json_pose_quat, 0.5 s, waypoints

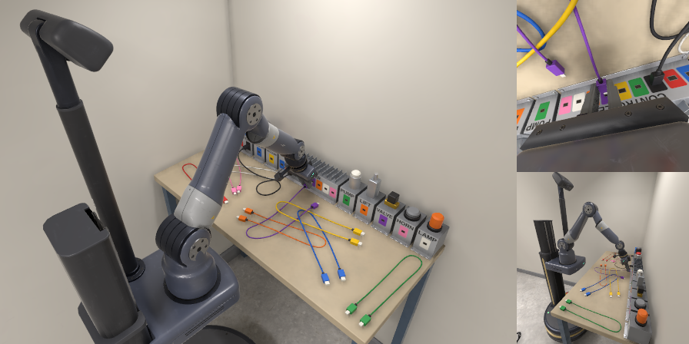R 622 75 53, 41 2 -91, -5 100 0, 17. Base. Camera -222 -645 939, 52 61 -60, 75 -66 -3
{"arm": {"position": [0.622, 0.075, 0.053], "rotation": [0.212, -0.026, 0.977, 0.007], "gripper": 0.017}, "base": [0.000, 0.000, 0.000]}

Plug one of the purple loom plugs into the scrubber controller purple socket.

{"arm": {"position": [0.634, 0.076, 0.053], "rotation": [0.212, -0.026, 0.977, 0.006], "gripper": 0.000}}
